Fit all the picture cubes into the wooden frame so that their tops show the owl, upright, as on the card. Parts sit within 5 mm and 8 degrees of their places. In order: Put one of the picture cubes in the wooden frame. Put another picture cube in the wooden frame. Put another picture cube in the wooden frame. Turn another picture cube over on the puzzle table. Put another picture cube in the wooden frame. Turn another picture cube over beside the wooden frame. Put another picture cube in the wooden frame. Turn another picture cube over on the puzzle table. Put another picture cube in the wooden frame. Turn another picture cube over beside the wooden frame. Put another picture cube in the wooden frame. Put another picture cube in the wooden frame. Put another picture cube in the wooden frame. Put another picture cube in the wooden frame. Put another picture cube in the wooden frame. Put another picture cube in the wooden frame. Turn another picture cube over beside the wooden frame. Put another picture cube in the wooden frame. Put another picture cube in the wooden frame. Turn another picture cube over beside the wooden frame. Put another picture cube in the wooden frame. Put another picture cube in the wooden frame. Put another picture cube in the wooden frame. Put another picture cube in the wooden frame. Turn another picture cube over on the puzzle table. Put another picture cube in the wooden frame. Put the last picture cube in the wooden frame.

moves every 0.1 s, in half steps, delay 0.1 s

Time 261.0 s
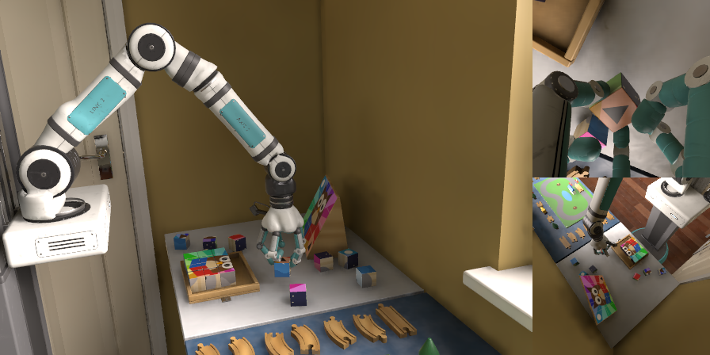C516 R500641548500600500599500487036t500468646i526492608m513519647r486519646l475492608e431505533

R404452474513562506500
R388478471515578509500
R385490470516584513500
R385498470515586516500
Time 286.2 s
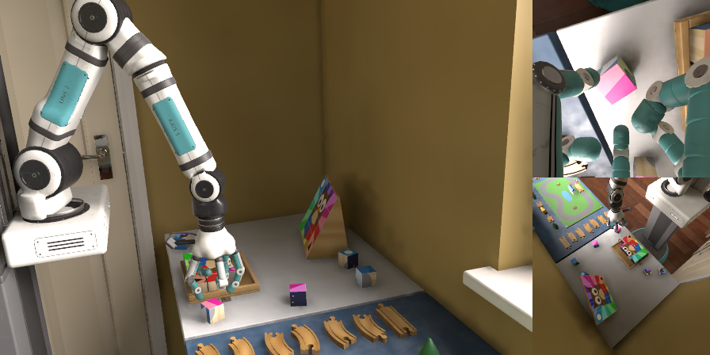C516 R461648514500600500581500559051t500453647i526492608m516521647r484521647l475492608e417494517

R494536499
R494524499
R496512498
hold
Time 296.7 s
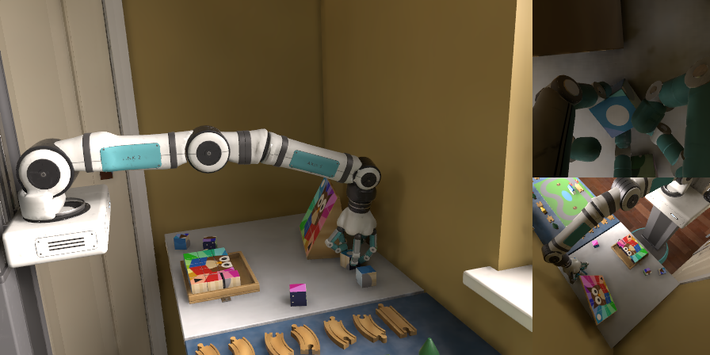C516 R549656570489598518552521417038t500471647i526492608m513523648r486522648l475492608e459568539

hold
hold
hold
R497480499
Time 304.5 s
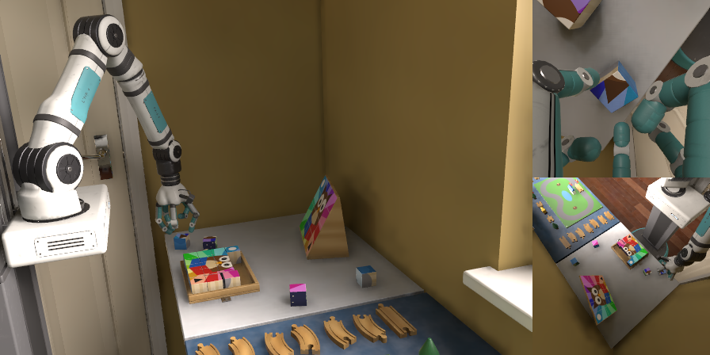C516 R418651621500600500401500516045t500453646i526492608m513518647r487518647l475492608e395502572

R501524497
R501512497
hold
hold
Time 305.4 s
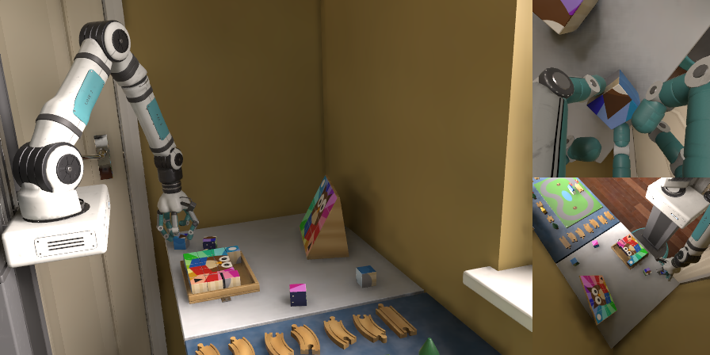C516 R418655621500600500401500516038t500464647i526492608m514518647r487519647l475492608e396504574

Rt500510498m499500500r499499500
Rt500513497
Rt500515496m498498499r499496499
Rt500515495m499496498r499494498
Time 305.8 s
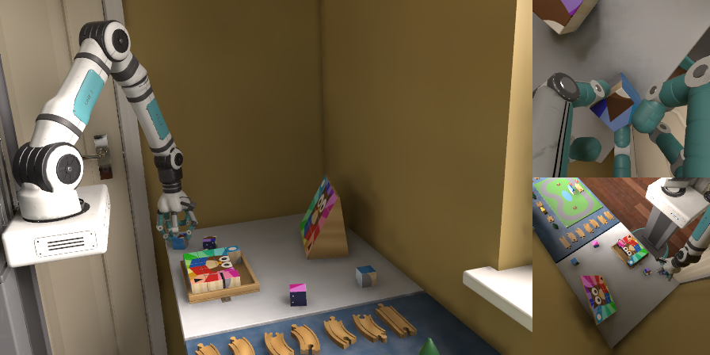C516 R418655621500600500401500516037t500470647i526492608m513521648r486521648l475492608e396504574

Rt500513494m499492497r500491497
Rm500488496r501487495
hold
hold
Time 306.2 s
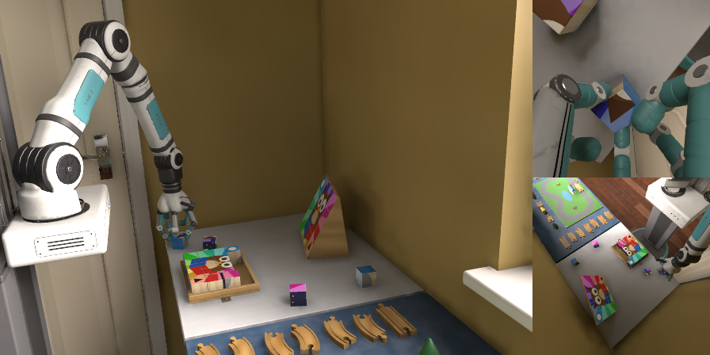C516 R418655621500600500401500516037t500470647i526492608m513521647r486520647l475492608e396504574

R499482498
R501460497
R505426492
R515406483501506502500
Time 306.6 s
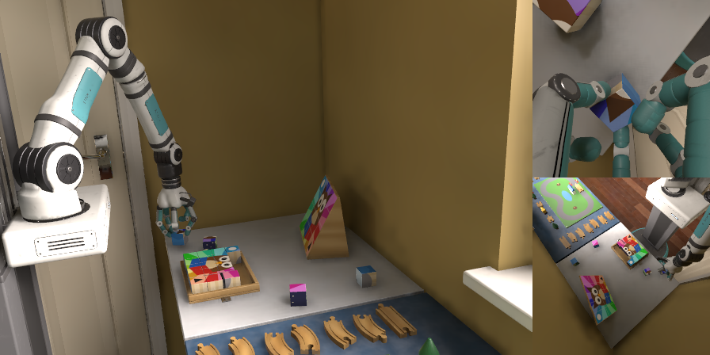C516 R419647621500600500401500516037t500469647i526492608m513520647r486520647l475492608e394499569

R543420455507522503500
R570450428513540506500
R584474414517556511500
R589484410518566512500
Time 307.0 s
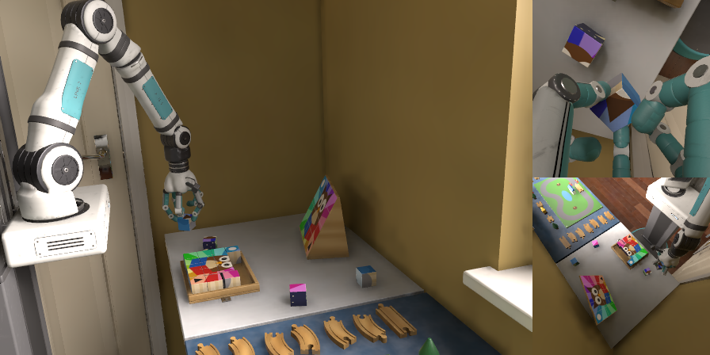C516 R431635608497600509409493541037t500469647i526492608m513520647r486520647l475492608e396491553

R589492410519570514500
R588496409518568517500
R588500409518568520500
R588504409517566522500
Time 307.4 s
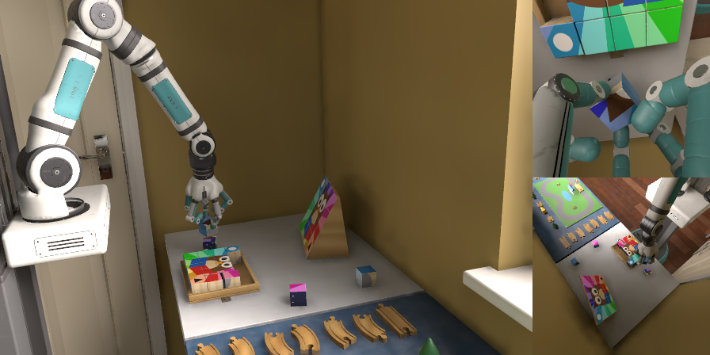C516 R451634590492596526443475578037t500469647i526492608m513520647r486520647l475492608e405491542

R586508412513556520500
R577512421509544518500
R555516442505526511500
R532518465502510503500
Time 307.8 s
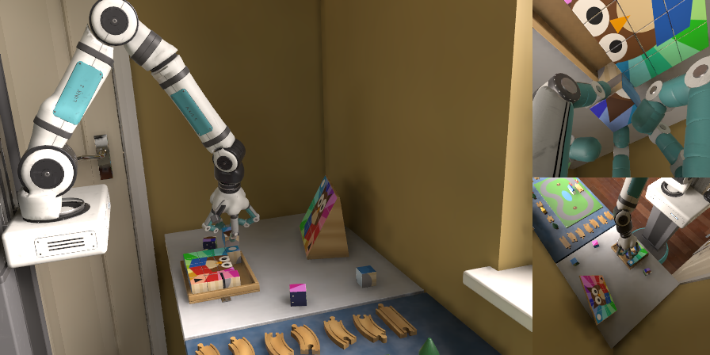C516 R467636575490593536475463589037t500469647i526492608m513520647r486520647l475492608e417495535

R512512485500502500500
hold
hold
hold
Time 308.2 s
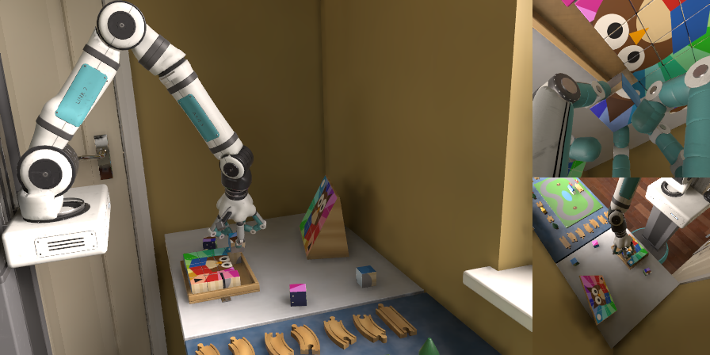C516 R469638573490593536476462589037t500469647i526492608m513520647r486520647l475492608e419496534

R498508497503500501500
R497518495507500500500
R497532495507498500500
R498538497504498499500
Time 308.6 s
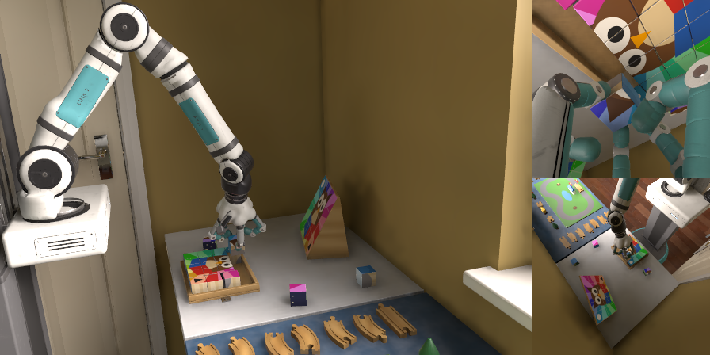C516 R468642573490591539475459588037t500469647i526492608m513520647r486520647l475492608e422499534

R495530496
R492518496502500499500
R492514496
R496518498
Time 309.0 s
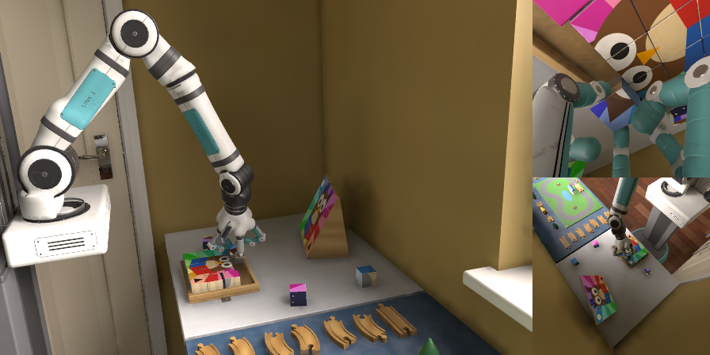C516 R468648572490591540475458587037t500469647i526492608m513520647r486520647l475492608e426501535

R498518501
R498516504
R498510504
R498506501
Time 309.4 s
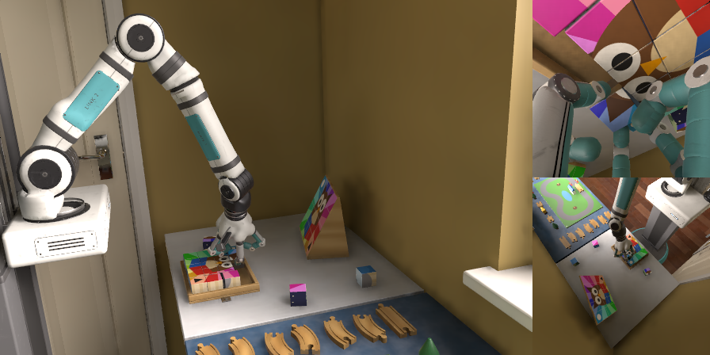C516 R467651573490591540475458587037t500469647i526492608m513520647r486520647l475492608e429504536

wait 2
R497498499
hold
Rt500487500m502502500r498502499
Rt500490498m503504500r496504499
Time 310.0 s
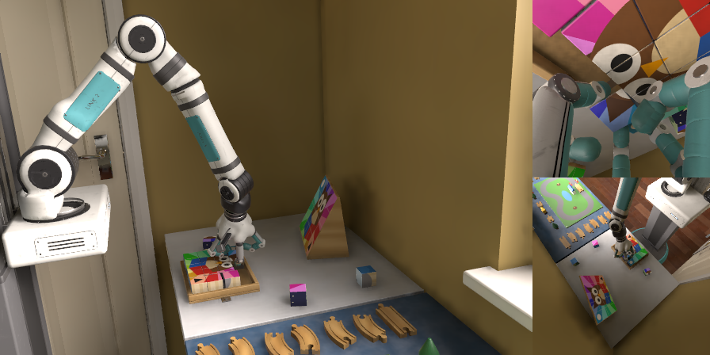C516 R467652574490591540475458587037t500469647i526492608m513520647r486520647l475492608e429504536

Rt500492497m504506500
Rt500488498m502503500r498504500
Rt500490501m500499500r501500501
Rt500493502
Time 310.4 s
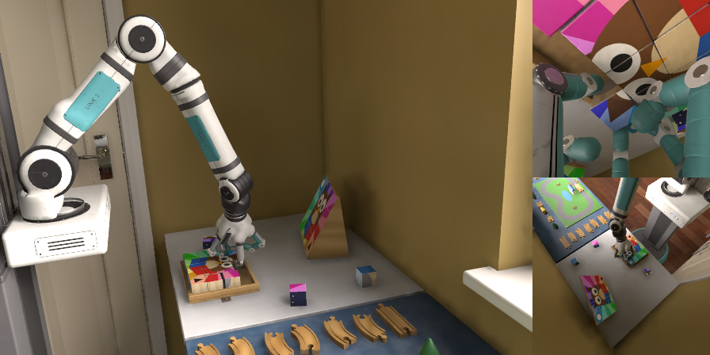C516 R467652574490591540475458587053t500455645i526492608m516524647r483524646l475492608e429504536

Rt500499502r502498500
hold
Rt500501500
Rr500499500
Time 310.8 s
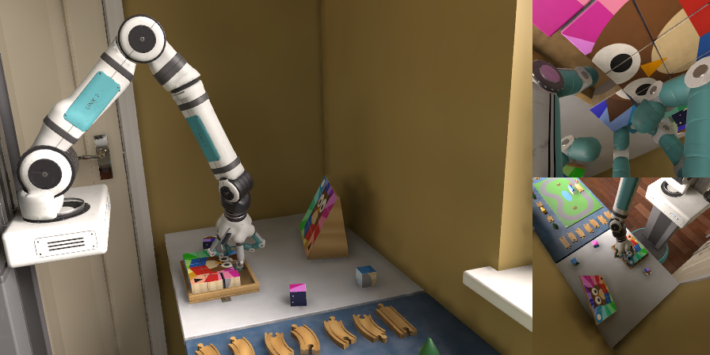C516 R467652574490591540475458587052t500451647i526492608m515522647r484522646l475492608e429504536

hold
hold
R498498501
R498498504
R497496507
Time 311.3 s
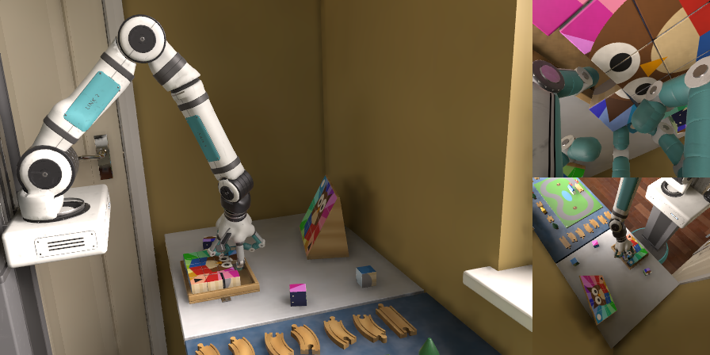C516 R467652574490591540475458587052t500452647i526492608m515522647r484521647l475492608e429504536

R495492510
R495478510
R495464510499502503500t500501500
R493446514496512505500
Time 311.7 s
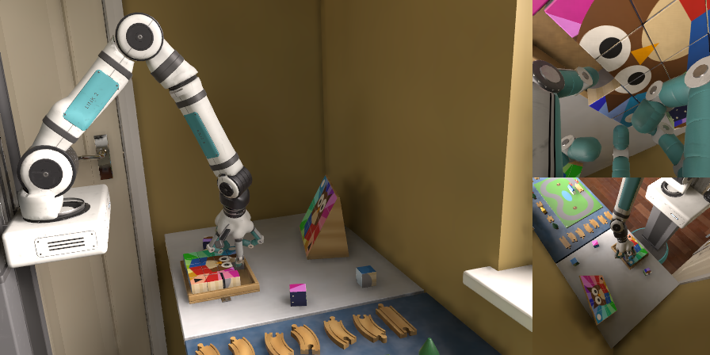C516 R466648577489591540476458588052t500452647i526492608m515522647r484521647l475492608e425501537

R488438522491526508500
R484454530487540513500m501499500
R481480534483550518500
R483496535482556516500
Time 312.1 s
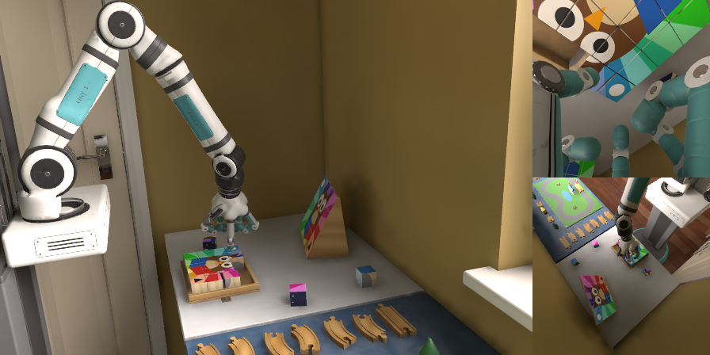C516 R463639582491594534503466594051t500452647i526492608m516522647r484521647l475492608e416496539

R483498535484556515500
R480500532483556514500
R482500531484556513500
R483500533485556510500
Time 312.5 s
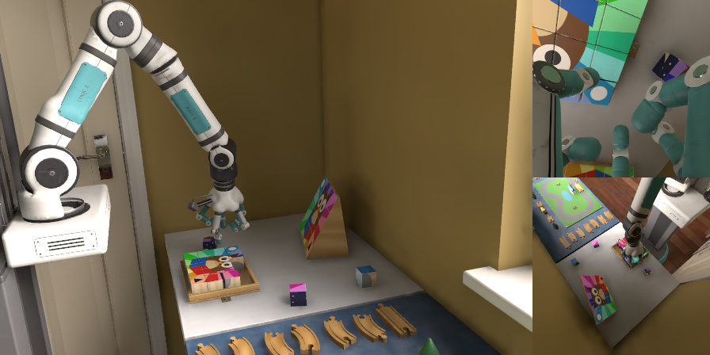C516 R460639590494597525544480588051t500453647i526492608m516521647r484521647l475492608e413495545

R482502531485554510500
R482502531485554510500
R482502531486556507500
R482504531486556504500
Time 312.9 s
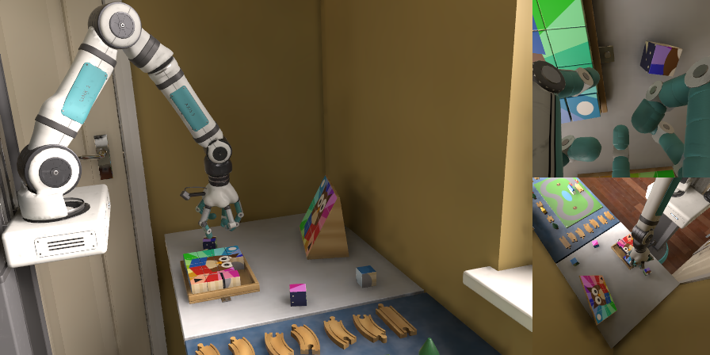C516 R456640597496599515576493565051t500453647i526492608m516521647r484521647l475492608e411496550

R482504531486556504500
R484504530488556503500
R482504531487558502500
R481506534488556500500
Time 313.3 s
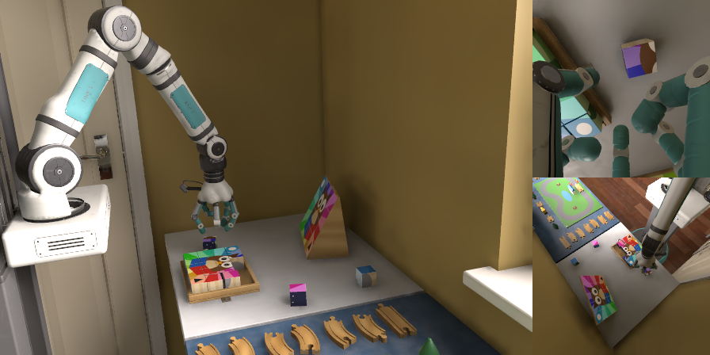C516 R453642603498600506596500530051t500453647i526492608m516521647r484521647l475492608e409498556

R479508538490552499500
R481514534492538498500
R484514527494522499500
R491508515
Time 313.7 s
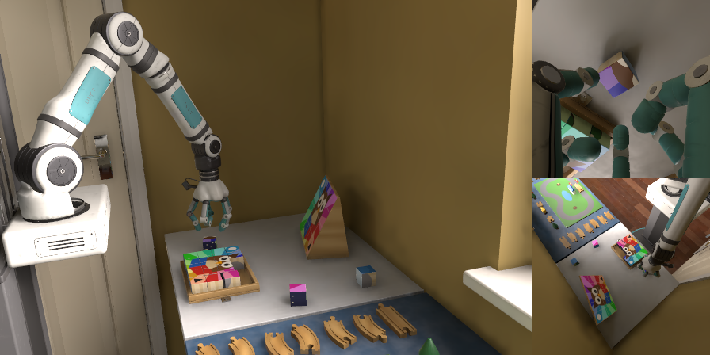C516 R449644610500600500600500502051t500453647i526492608m516521647r484521647l475492608e408501563

R495500503500504500500
hold
R499498498
R499500498
R499508498
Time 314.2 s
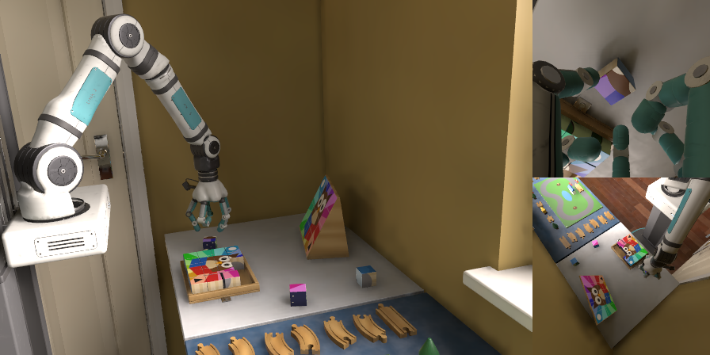C516 R449645611500600500600500500051t500453647i526492608m516521647r484521647l475492608e408501564

R498518497
R498532497
R496540498
R496534498
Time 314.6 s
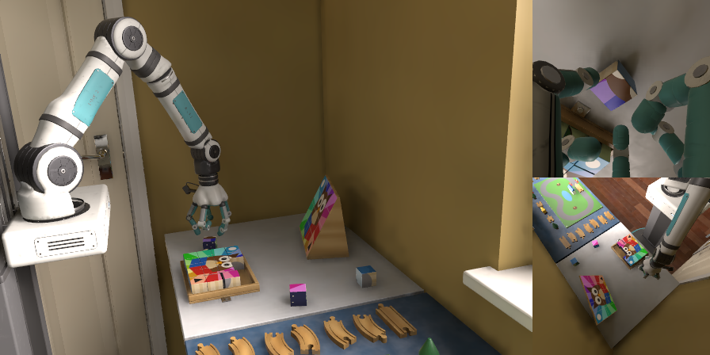C516 R448650611500600500600500500051t500453647i526492608m516521647r484521647l475492608e411505567

R497524499
hold
R499502498
hold
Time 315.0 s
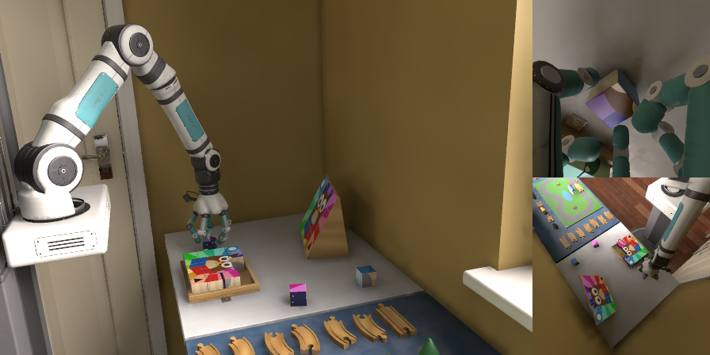C516 R448655611500600500600500500051t500453647i526492608m516521647r484521647l475492608e412507568

hold
Rt500514500m497497500r503497500
hold
Rt500514500
hold
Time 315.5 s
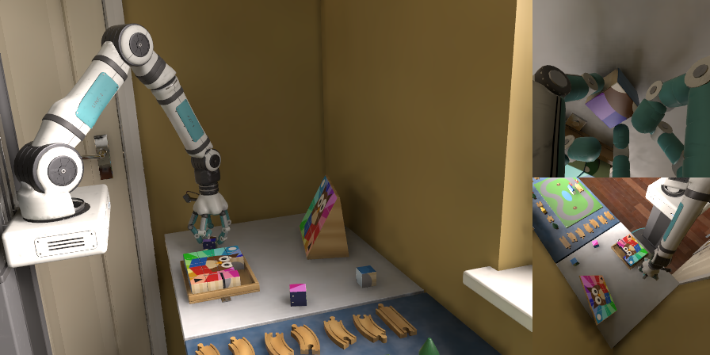C516 R448655611500600500600500500039t500464647i526492608m514519647r486519647l475492608e412507568

Rt500507499r501498500
Rt500510498m499497499r501497499
Rt500512497m499495498r501495499
Rt500513496m499494497r501493498
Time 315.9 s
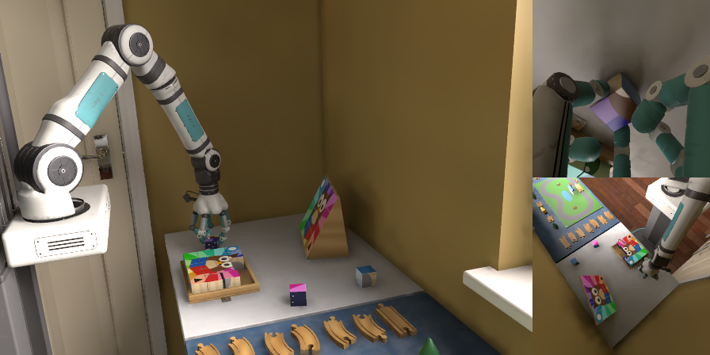C516 R448655611500600500600500500037t500469648i526492608m513520647r487520648l475492608e412507568

Rt500513495m499492496r501492497
Rt500513494m498490495r502490496
hold
hold
R499480498
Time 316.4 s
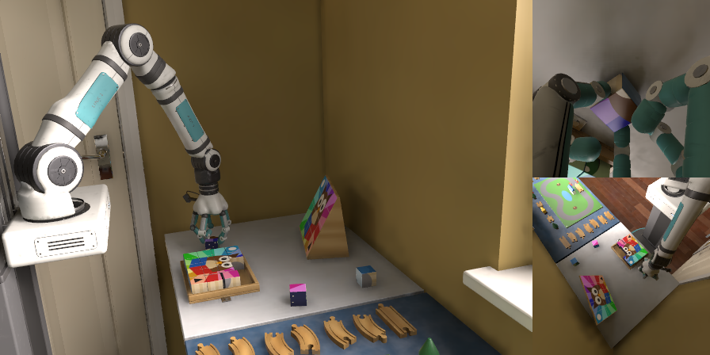C516 R448655611500600500600500500037t500469647i526492608m513520647r487520647l475492608e412507568

R499456496503498501500
R503422486503492501500
R509404473503484501500
R518424457507466500500
